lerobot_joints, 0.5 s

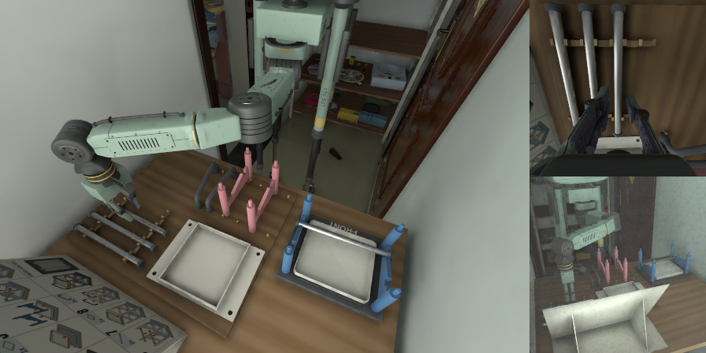R joints -10 100 94 73 -101 -89 34, 780 -275 75, -1 0 -100, -99 11 1, 27. Torso joints 606. Base. Camera 1006 213 643, -62 -23 -75, -34 94 0
{"j1.pos": -9.9, "j2.pos": 99.5, "j3.pos": 94.1, "j4.pos": 72.6, "j5.pos": -100.5, "j6.pos": -89.2, "j7.pos": 34.0, "grip.pos": 23, "t1.pos": 606.1, "forward.pos": 0.0, "left.pos": 0.0, "turn_left.pos": 0.0}

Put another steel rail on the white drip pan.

{"j1.pos": -10.1, "j2.pos": 98.9, "j3.pos": 94.3, "j4.pos": 73.0, "j5.pos": -99.9, "j6.pos": -88.6, "j7.pos": 33.8, "grip.pos": 23, "t1.pos": 606.2, "forward.pos": -0.2, "left.pos": 0.1, "turn_left.pos": 0.0}
